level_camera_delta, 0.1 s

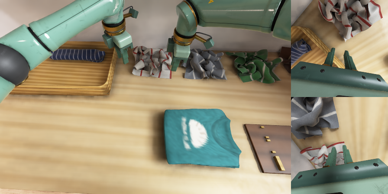R 115 394 437, -6 99 8, -8 8 -99, 21. L -88 360 445, 4 99 11, 59 6 -81, 30. Base. Head 3 54. Camera 1238, 0 81 58, 100 0 0

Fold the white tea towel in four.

R497509500498501498500 L500503499497484497500 B500500500
